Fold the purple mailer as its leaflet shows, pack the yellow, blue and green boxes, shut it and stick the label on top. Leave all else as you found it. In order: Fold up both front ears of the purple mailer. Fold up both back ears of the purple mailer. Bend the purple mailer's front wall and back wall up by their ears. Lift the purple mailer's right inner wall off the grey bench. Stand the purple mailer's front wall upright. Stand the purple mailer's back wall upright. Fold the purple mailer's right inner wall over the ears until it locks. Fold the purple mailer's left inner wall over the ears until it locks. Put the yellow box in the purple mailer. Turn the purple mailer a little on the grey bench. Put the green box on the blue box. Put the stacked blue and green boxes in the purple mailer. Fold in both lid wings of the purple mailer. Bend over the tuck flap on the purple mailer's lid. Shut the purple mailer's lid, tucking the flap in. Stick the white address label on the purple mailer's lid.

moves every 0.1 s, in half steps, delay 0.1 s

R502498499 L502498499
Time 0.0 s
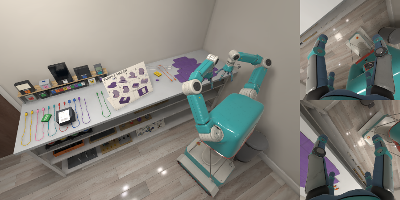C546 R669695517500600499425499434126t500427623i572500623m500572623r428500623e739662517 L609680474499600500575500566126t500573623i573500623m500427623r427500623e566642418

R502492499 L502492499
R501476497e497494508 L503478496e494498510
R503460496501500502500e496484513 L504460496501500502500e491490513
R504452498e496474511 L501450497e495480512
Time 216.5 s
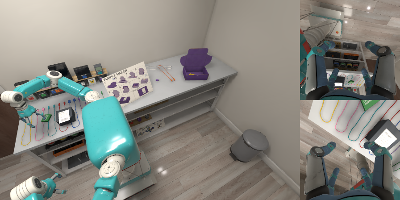C546 R311687386501600500593500536089t500448623i551500624m500551623r449500623e327655453 L384695290485597521482518403094t500554623i553500623m500446623r446500623e443656229

R443530574501434502500 L501496502
R446540575500438500500
R448554578502440499500 L501498502
R453562580503442501500
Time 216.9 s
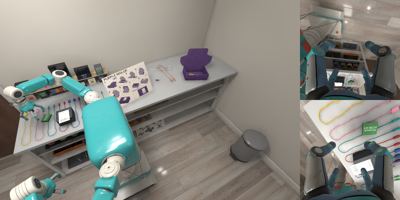C546 R297694402501600500565500576090t500448623i552500624m500551623r448500623e330661463 L383695290485597521483518403094t500554623i553500623m500446623r446500623e443656229

R457564578500444500500e524516544
R457560575500448500500
R467548559500458500500
R481532541501470502500
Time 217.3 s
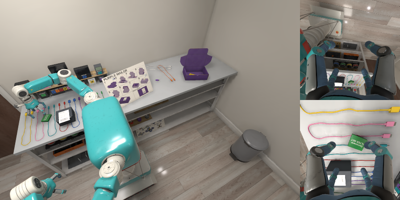C546 R286709419501600500528500596090t500448623i552500624m500551623r448500623e335665472 L383696290485597521483518403094t500554623i553500623m500446623r446500623e443656229

R490514521
R498500505500496500500
hold
hold
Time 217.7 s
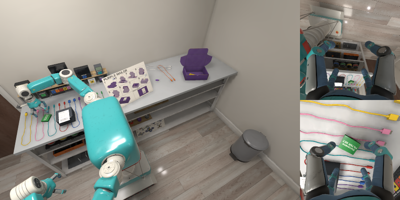C546 R283713425500600500515500599090t500448623i552500624m500551623r448500623e336666474 L383695290485597521483518403094t500554623i553500623m500446623r446500623e443656229

R501498502
hold
R502506499500496500500
R504522498500488500500
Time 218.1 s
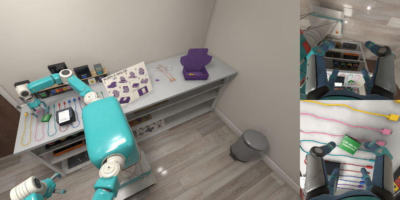C546 R283714425500600500515500599090t500448623i552500624m500551623r448500623e336666474 L383696290485597521483518403094t500554623i553500623m500446623r446500623e443656229

R503540496500480500500
R503558496500472500500
R504562496500474500500
R503558496500482500500
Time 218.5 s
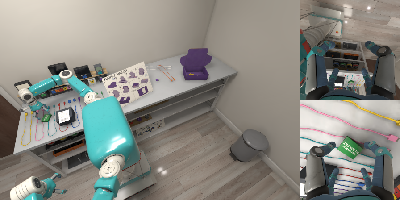C546 R283722424500600500500500600090t500448623i552500624m500551623r448500623e335669475 L383696290485597521483518403094t500554623i553500623m500446623r446500623e443656229

R501544497500490500500
R502528499
R503514501
hold
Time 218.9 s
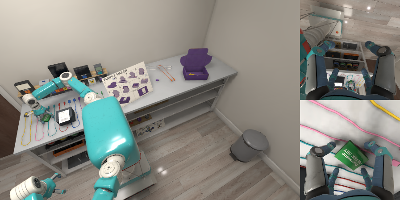C546 R284733423500600500491500600090t500448623i552500624m500551623r448500623e335673475 L383696290485597521483518403094t500554623i553500623m500446623r446500623e443656229

hold
hold
Rt500506500i496500500m500495500r505500500
hold
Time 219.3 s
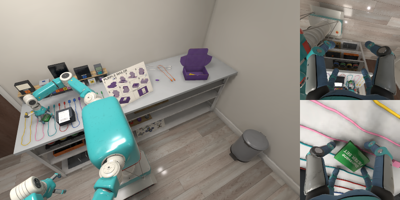C546 R284734423500600500491500600090t500448623i552500624m500551623r448500623e335673475 L383696290485597521483518403094t500554623i553500623m500446623r446500623e443656229

hold
Ri496500500m500495500r505500500
Ri496500500m500495500r505500500
Rt500502500i495500500m500495500r505500500
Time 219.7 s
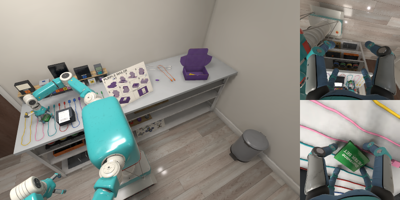C546 R284734423500600500491500600079t500454623i548500624m500546623r453500623e335673475 L383696290485597521483518403094t500554623i553500623m500446623r446500623e443656229

Rt500504500i495500500m500495500r505500500
Rt500505500i495500500m500495500r505500500
Rt500505500i495500500m500495500r505500500
Rt500505500i495500500m500495500r505500500
